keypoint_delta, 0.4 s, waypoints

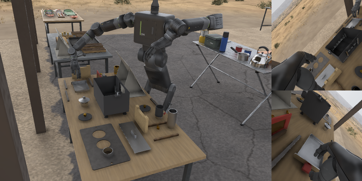R -471 816 1832, 4 99 -10, 38 -10 -92, 44, tips 15 17 124, 24 76 125, 6 76 125, -10 40 66, -21 39 59. L 141 438 1279, 0 100 0, 99 0 12, 96, tips 15 12 123, 21 -106 124, 4 -106 125, -13 -107 122, -28 -104 102. Base. Camera 883, 2 45 89, 100 -4 0

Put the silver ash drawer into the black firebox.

R501548502500501506502500497t500500500l500500500 L500500500 B500500500
